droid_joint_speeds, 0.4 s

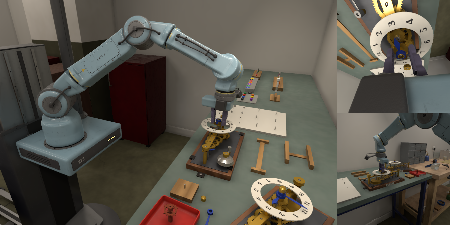R joints -32 49 -27 71 0 76 81, 658 194 107, 1 -1 -100, -99 14 -1, 28. Torso joints 534. Base. Camera 780 -531 461, -39 83 -41, 91 42 0

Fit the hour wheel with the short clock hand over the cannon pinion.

[0.00, 0.01, 0.00, -0.02, 0.00, 0.01, 0.01, 1.00, 0.000, 0.000, 0.000, 0.000]
